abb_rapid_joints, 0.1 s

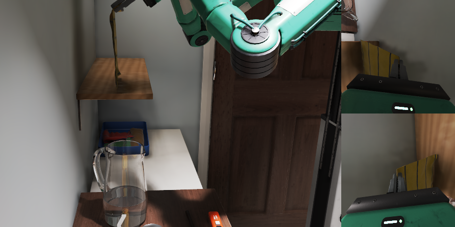R joints 48 17 -42 112 9 -97 -45, 678 -97 590, 80 -1 -60, -60 0 -80, 2. L joints 52 23 -47 113 15 -95 -40, 678 113 592, 80 0 -60, 60 0 80, 2. Torso joints 938. Base. Camera 639 1175 618, -10 -95 -30, -99 10 2
T_ROB_R: MoveAbsJ [48.2,17.1,-41.9,112.3,9.1,-97.3,-45.3], vmax, fine, tool0;
T_ROB_R: g_MoveTo 2.0;
T_ROB_L: MoveAbsJ [52.1,23.2,-46.6,113.4,14.6,-95.2,-39.7], vmax, fine, tool0;
T_ROB_L: g_MoveTo 2.0;
Set_torso [937.8];
Set_base [0.0,0.0,0.0];

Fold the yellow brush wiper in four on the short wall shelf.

T_ROB_R: MoveAbsJ [47.7,17.1,-41.7,111.0,9.4,-95.8,-45.2], vmax, fine, tool0;
T_ROB_R: g_MoveTo 3.5;
T_ROB_L: MoveAbsJ [51.4,23.3,-46.6,112.2,14.3,-93.4,-39.5], vmax, fine, tool0;
T_ROB_L: g_MoveTo 3.5;
Set_base [0.0,-0.1,0.0];
